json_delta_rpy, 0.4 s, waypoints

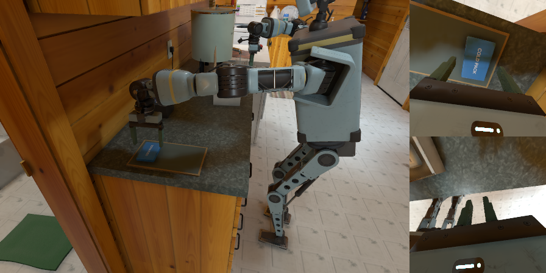R 401 -344 151, -1 0 -100, 31 -95 0, 24. L 574 566 60, -4 13 -99, 97 26 0, 94. Base. Camera 96 1127 564, 32 -76 -56, -92 -40 1

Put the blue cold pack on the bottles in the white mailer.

{"right": {"position": {"x": -0.1, "y": 0.0, "z": 0.0}}, "left": {"position": {"x": -1.8, "y": -1.4, "z": -39.4}, "rotation": {"roll": 0.0, "pitch": 0.1, "yaw": -1.0}, "grip": 0.77}}
